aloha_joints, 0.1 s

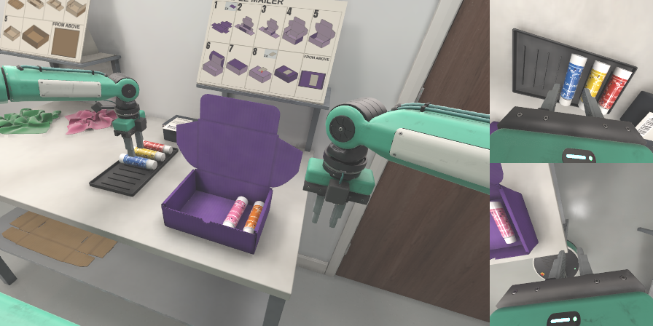R joints 129 53 -120 116 111 -83 56, 501 -271 164, 0 -1 -100, -1 -100 1, 24. L joints 108 41 -117 75 107 -79 127, 704 336 74, 0 0 -100, 99 13 0, 46. Torso joints 481. Base. Camera 108 -194 521, 81 20 -55, 28 -96 7
[1.877, 0.715, -2.035, 1.309, 1.864, -1.378, 2.211, 0.42, 2.257, 0.931, -2.101, 2.027, 1.934, -1.453, 0.979, 0.21, 0.481, 0.000, 0.000, 0.000]

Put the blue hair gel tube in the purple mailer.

[1.826, 0.709, -2.033, 1.304, 1.839, -1.335, 2.204, 0.42, 2.258, 0.931, -2.101, 2.028, 1.934, -1.453, 0.979, 0.21, 0.481, 0.000, 0.000, 0.000]
